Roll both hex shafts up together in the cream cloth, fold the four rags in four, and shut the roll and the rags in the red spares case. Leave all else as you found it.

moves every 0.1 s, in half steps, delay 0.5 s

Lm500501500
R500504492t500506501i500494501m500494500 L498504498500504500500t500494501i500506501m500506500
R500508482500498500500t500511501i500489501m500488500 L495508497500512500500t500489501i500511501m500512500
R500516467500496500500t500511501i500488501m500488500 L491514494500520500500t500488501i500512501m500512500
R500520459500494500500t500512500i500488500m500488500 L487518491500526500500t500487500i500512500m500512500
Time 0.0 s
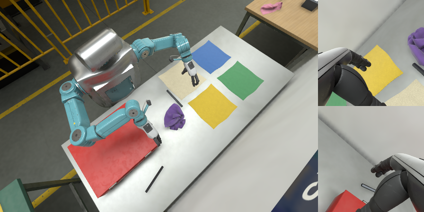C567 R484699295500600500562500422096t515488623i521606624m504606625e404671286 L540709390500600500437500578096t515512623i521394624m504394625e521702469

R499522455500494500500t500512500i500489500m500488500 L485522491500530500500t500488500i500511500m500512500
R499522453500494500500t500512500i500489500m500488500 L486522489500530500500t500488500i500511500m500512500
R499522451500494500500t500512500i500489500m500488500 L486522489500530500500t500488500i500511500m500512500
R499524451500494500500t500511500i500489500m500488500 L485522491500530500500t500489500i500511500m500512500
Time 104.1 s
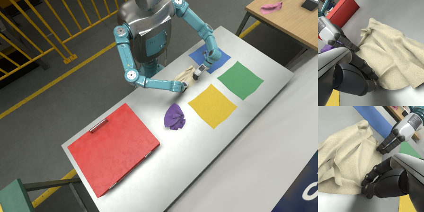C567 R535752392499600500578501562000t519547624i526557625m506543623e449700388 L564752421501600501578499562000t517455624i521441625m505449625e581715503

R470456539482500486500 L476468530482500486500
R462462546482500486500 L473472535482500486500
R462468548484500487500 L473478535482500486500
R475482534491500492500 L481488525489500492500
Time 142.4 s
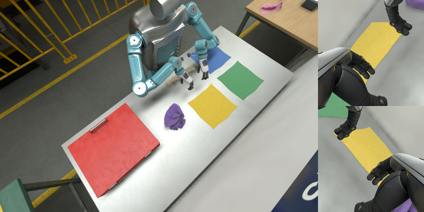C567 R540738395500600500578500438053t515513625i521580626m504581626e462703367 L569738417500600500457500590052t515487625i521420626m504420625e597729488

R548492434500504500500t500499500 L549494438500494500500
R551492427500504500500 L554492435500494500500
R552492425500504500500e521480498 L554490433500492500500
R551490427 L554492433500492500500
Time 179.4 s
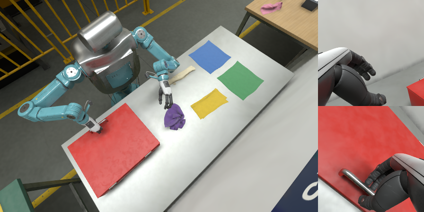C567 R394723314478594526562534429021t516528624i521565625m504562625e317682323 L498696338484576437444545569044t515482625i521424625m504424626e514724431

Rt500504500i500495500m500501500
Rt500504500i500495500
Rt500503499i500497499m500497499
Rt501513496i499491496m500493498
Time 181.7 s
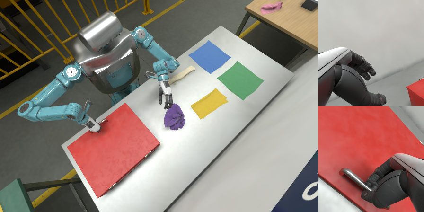C567 R393722314478594526562534430002t515538623i521555625m505555625e317682323 L498696338484576437444545569044t515482625i521424625m504424626e514724431

R508452491498500500500
R508452489498500498500
R508458489498500498500
R505472493
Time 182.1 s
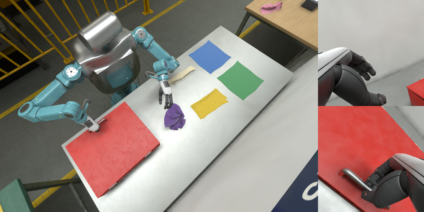C567 R394717313478594525562533429001t515538623i521554625m505555625e318682322 L498696338484576437444545569044t515482625i521424625m504424626e514724431

hold
hold
hold
R505480493498500500500 L492496498493502503500
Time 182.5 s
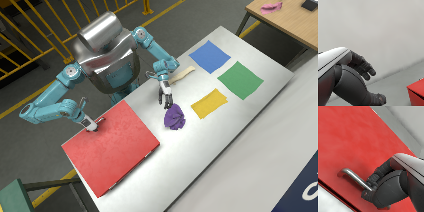C567 R395709312479595524563532429000t515539623i520554625m505554625e322681319 L498696338484576437444545569044t515482625i521424625m504424626e514724431

R511462488 L487490495486506507500
R516446483495500497500 L479486494481510513500
R518438479493500493500t502520492i499485493m500493497 L475484493477512514500
R521430476488500489500e527480485 L473484493475512513500
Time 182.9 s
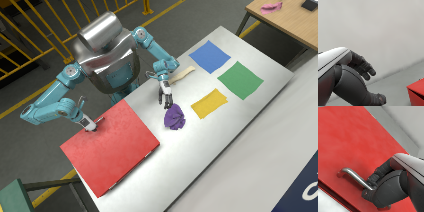C567 R396706311480595524563531429000t516540623i520554625m505553625e323681318 L498696338484576437444545569044t515482625i521424625m504424626e514724431

R524428472484500487500e525472489 L473484493475512515500
R527428469482502486500t502518492i502484493e518468491 L471484492475512515500
R527430467483502484500 L471484492475512515500
R529434465483500484500 L471484490475510515500
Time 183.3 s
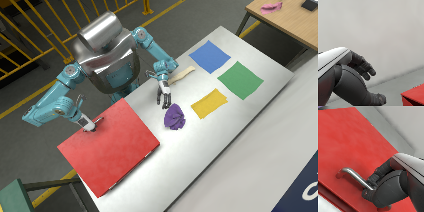C567 R398698309481596521564528428000t516540623i520553624m505552624e327680316 L495693336476568431444549567044t515483625i521424625m504424626e512726432

R530436463483500484500i503482492 L471484490475512515500
R532436461483500484500 L471484490473512513500
R532438460482500486500t503519492 L471484492473512515500
R532444461482500486500i501483492 L469484492475512515500
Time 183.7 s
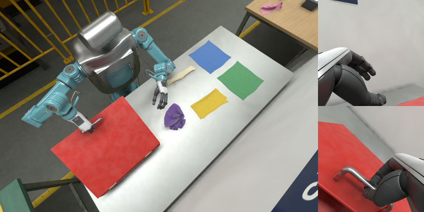C567 R404684303491599511565514426000t515543622i517552624m504550624e332675313 L488689334463551422445555563044t515483625i521424625m504424626e507733434

R529446465484500487500 L469484492475512515500
R524454472486500487500i500482492m500496498 L469484490475512515500
R518464479488500489500 L471486490477510514500
R497492505500500500500 L499498504500500500500
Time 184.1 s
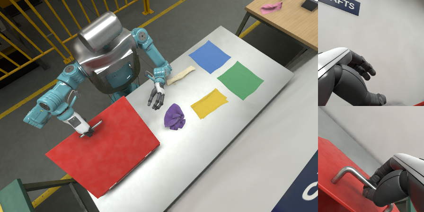C567 R411672294501600500566499425000t515543622i519552625m505549623e339672311 L482685332452532418444560556044t515483625i521424625m504424626e501738434

hold
Rt501518491i497482492m500496498
hold
hold
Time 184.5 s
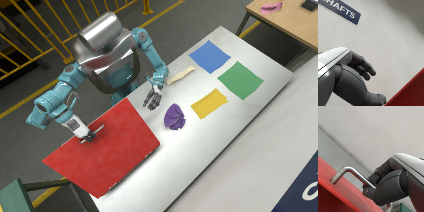C567 R417664286508599490565487425000t516544622i521554625m504550624e345669309 L477681330444515418442563551044t515483625i521424625m504424626e495741433

L500498502
L500490502
L500484502
Ri499482492 L500482502
Rm501496499 L499486504
Ri500481491
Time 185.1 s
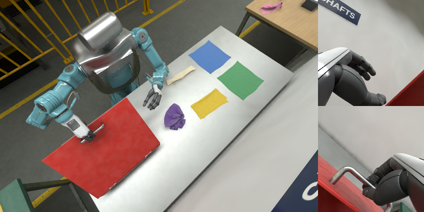C567 R417665287507599492566489425000t516544622i521554625m504550624e345669309 L477681330444515418442564551044t515483625i521424625m504424626e495742433

Ri502480491
Rm500496498 L498500502
Rt502517491i501481492 L500498502
Rt502518491i500481491 Le525488509
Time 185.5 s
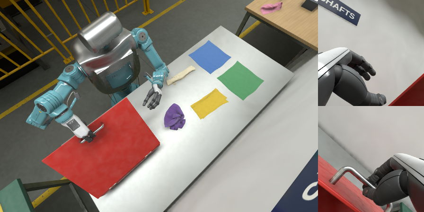C567 R417665287507599492566489425000t516544622i520554625m504550624e345669309 L477679330444515418442563551044t515483625i521424625m504424626e496741431

Rt502519491m500497498 Le551472518
Rt502519491i501482491 Le563462523
Ri500482491 L497500504e561458522
Le555456519
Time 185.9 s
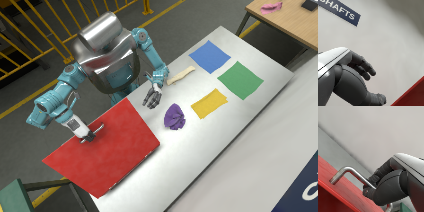C567 R417665287507599492566489425000t516544622i520553625m504549625e345669309 L477678330444515418442563551044t515483625i521424625m504424626e496740431

Rt502520491i501480491 Le550454516
Le546454515
Ri499481492m500498499 L500498502e542452512
Le541450510
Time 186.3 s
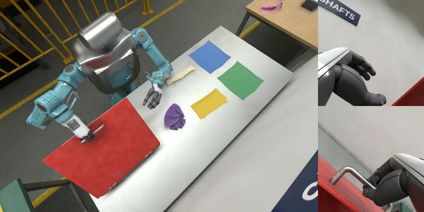C567 R417665287507599492566489425000t515544622i519553625m504549624e345669309 L477678330445515418442563551044t515483625i521424625m504424626e504736434

Le531458508
Ri497482492
hold
hold
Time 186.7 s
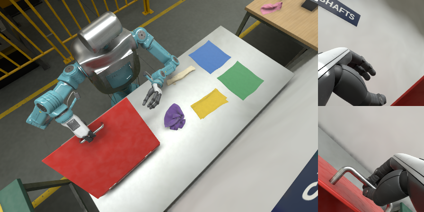C567 R417665287507599492566489425000t516544622i521553625m504549624e345669309 L477678330445515418442564551044t515483625i521424625m504424626e515727438

L490502500496504501500
L482506497493510503500
L475508493491514502500
L469510492489516504500
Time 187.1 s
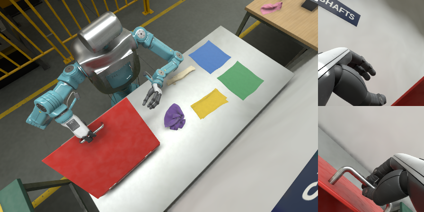C567 R417665287507599492565489425000t516544622i523553626m504550625e345669309 L477678330445515418442563551044t515483625i521424625m504424626e521719439

L465510489487516506500
L466510487487516506500
L469506484491510502500
L469502482
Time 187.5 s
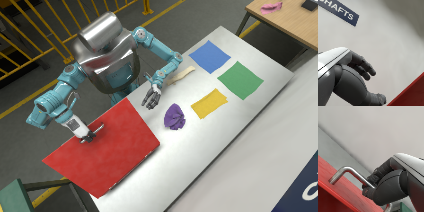C567 R417665287507599492565489425000t516544622i522553626m504550625e345669309 L475678330442513420443564551044t515483625i521424625m504424626e519721439

L467500479
L469500480
L477498483
Ri498481491m501498499 L486498489
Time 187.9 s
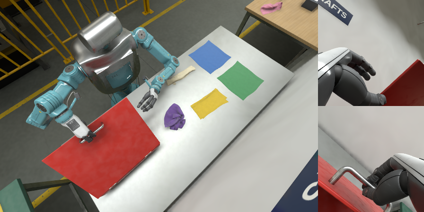C567 R417665287507599492565489425000t516544622i522553626m504550625e345669309 L468680327433504426447567552044t515483625i521424625m504424626e513728435

hold
L498500502
Ri500480490
hold
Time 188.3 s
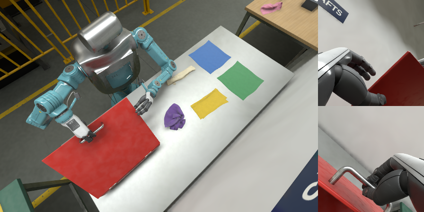C567 R417665287507599492565489425000t516544622i522553626m504550625e345669309 L462681323431503427448567552044t515483625i521424625m504424626e508730429

hold
Rt501520490i498482491
hold
L499498504
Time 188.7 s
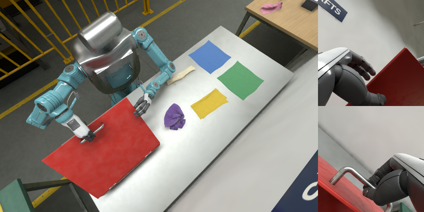C567 R417665287507599492566489425000t515544622i519553625m504550625e345669309 L460681321431503427448567552044t515483625i521424625m504424626e506730427

Ri497483492
L499498504
Ri498481491
Rt501518491m500493496
hold
Lt500492500i500506500m500506500
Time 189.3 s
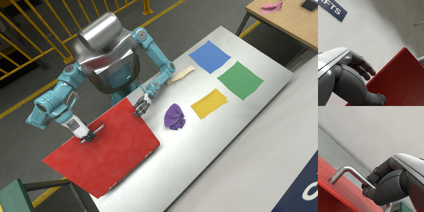C567 R416665287507599492565489425000t516544622i523553625m505550625e345669309 L460681321431503427448567552044t515483625i521424625m504424626e506730427

Rt501519491i497482492m501495497 Lt500486500i500511500m500512500
Lt500486500i500512500m500513500
Lt500496499i500502499m500501499
Ri494485493 Lt501488496i499508498m500504498
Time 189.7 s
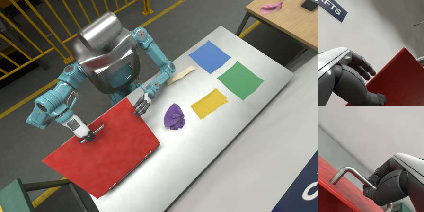C567 R417665287507599492566489425000t515545622i521553625m504550625e345669309 L460681321431503427448567552044t515483625i521424625m504424626e506730427

Lt500497500i500504500m500505500
Lt501492498i500506499m500505499
Rt501520490i495483492 Lt501485495i500510497m501506498
Lt500502500i500499500m501500500
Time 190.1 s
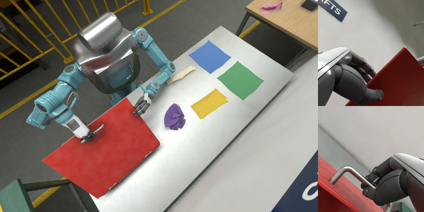C567 R416665287507599492565489425000t516544622i526552625m505549624e345669309 L460681321431503427448567552022t515471625i521434626m504434626e506730427

Lt500496499i500502500m500502500
Lt500495498i499503499
hold
Lt500495499i500502500
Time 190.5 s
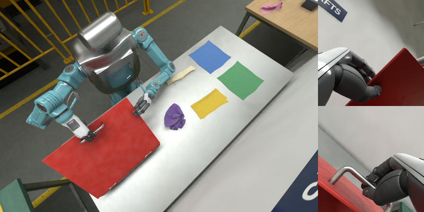C567 R417665287507599492565489425000t516544622i524553625m505549624e345669309 L460681321431503427448567552010t516464624i521440625m504439625e506730427

Lt500497499i500501500
hold
Lt500498500i500501500m500500501
Lt500499500i500499500m500499501
Lt500500501
hold
Rt502520491i497481492 Lt500501500i500499501
Lt500501500
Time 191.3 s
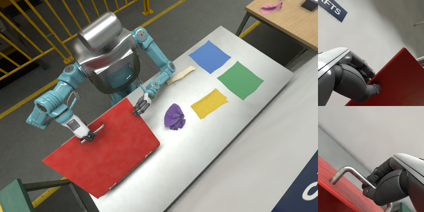C567 R417665287507599492565489425000t516545622i523553625m505549624e345669309 L460681321431503427448567552005t515462623i521443624m504441625e506730427

Lt500505501i500498501m500499501
hold
Rt503520490i499480490m500496498 Lt500503500
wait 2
Rt503520490i497482492
R497498504t502515493i497486494m500497498
R497498504t501505498i500495498m500499499
Rt501499500i501500500m500501500
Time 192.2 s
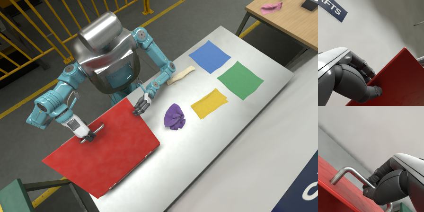C567 R417665287507599492566489425000t515544622i521554626m505549624e345669309 L460681321431503427448567552012t515467624i521440625m504440626e506730427

Rt500499500i500501500
Rt500499500i500501500m500502500
Rt500500499i501502499m500502499
Rt500496499i501506499m500508500 Lt500499500
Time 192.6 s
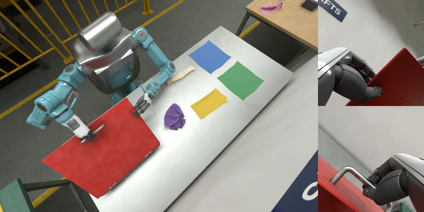C567 R417665287507599491566489425000t515545622i521554625m505549624e344669309 L460681321431503427448567552012t515467624i521440625m504440626e506730427

Rt499488500i500511500m500512500
Rt499482500i499514500m500519500
Rt500482500i498510500m500512500 Lt500497500
Rt500491500i498505500 Lt500495500
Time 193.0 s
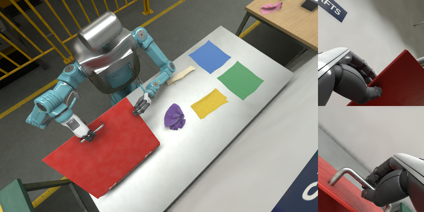C567 R416665288507599491566489425000t516540623i523555626m504552625e344670309 L460681322431503427448567552013t515467624i521440625m504440626e506730427

Rt500501501 Lt501493499
Rm500500501 Lt501491498
Rt500504501 Lt501490498
Rt500502500 Lt501490498
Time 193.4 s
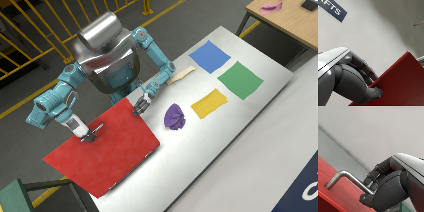C567 R416664288508599491566488425022t515528624i523565625m504565625e344669309 L460681322431503427448567552016t515471625i521440625m504440626e506730427

Lt501489498
R500498500
R500486502496500497500 L502496498t501490497
R497470504493500495500 Lt501490497
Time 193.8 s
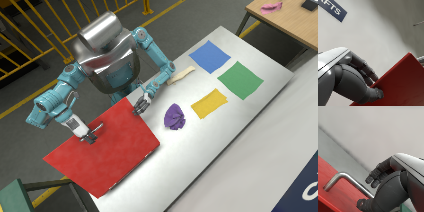C567 R416664288508599491566488425035t515521624i521570625m504571625e344669309 L460681322431503427448567552017t515472626i521440625m504440626e506730427

R495454505490500490500
R494446509486500487500
R486452518484500487500
R476460528484500487500
R468470537484500487500
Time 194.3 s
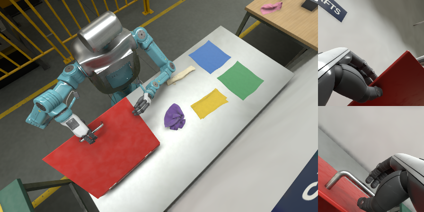C567 R416663288508599490566487426033t515523624i521570625m504571626e344669309 L460681322431503427448567552013t515468625i521440625m504440626e506730427

R465474542484498487500
R462476546484498487500
R463478544486500487500
R471484533490500490500
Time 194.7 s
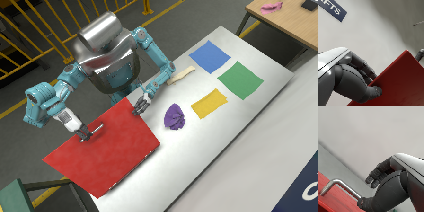C567 R415653290516597481564475427033t515523624i521570625m504571626e343667310 L459681322431503427448567552012t515467624i521440625m504440626e506730427

R481490523493500493500
hold
Lt502492497
R500500500500500500500
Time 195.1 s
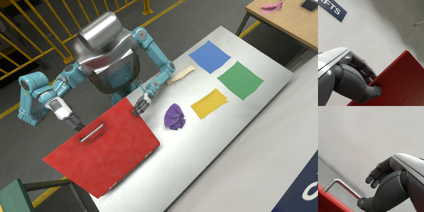C567 R408647298526592470561460432033t515523624i521570625m504571626e335667313 L459681322431503427448567552012t515467624i521440625m504440626e506730427

hold
hold
L509490494501500504500
L515482487505500507500t502492498
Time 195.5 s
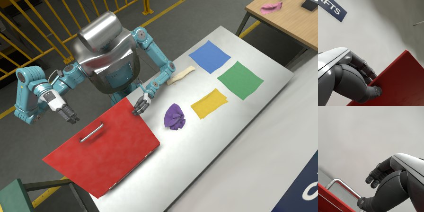C567 R404645303531588465558453434033t515523624i521570625m504571626e330668315 L459681322431503427448567552012t515466624i521440625m504440626e506730427

L520474480508498512500
L525470474511498514500e521462478
L533464466515498519500t501492498e523452474
L539460457516498522500e522446470
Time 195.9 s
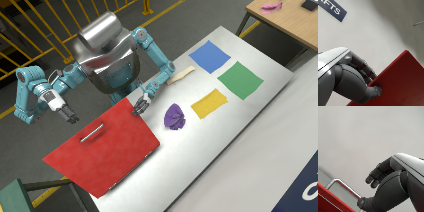C567 R404645303531588464558453434033t515523624i521570625m504571626e330668315 L459681322431503427448567552012t515466624i521440625m504440626e506730427

L544460452518498524500e519446467
L547464450517498526500t502493499e516444469
L547468448519496526500e512444470
L547472448520496524500e508444471
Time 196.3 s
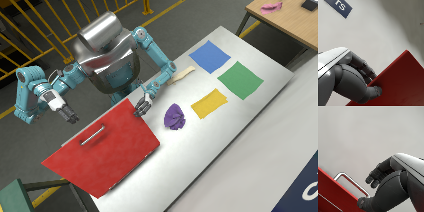C567 R404645303531588465558453434033t515523624i521570625m504571626e330668315 L463677318431502427443560556012t515466624i521440625m504440626e509726424

L545478448518496524500t502495499e505446473
L545482450518496524500t501496499e503446474
L542486451518496522500t501498499
L542488453518496520500
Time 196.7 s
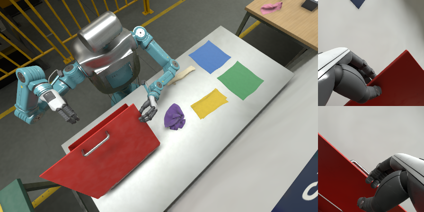C567 R404645303531588465558453434033t515523624i521570625m504571626e330668315 L471669308432499427434543562010t515465624i521440625m504440626e513714417

L539494455517496518500t501500500
L534496460515496517500t501500500
L529498467511496514500t500501500
L524500472510496512500t500501500
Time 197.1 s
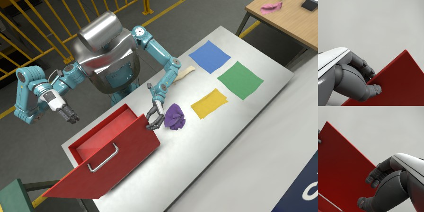C567 R404645303531588465558453434033t515523624i521570625m504571626e330668315 L481664298434497425426521564008t516463624i521440625m504440626e514703411

L519502477508496510500t500502500
L516502481507498507500t499502500
L508500489
L503500496502500500500
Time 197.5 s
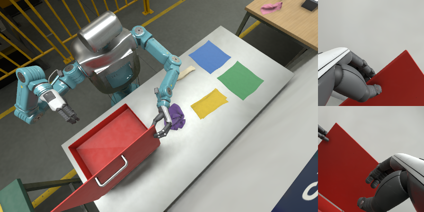C567 R404645303531588465558453434033t515523624i521570625m504571626e330668315 L489663288436497423423503564009t516463624i521440625m504440626e513692407

hold
hold
hold
hold
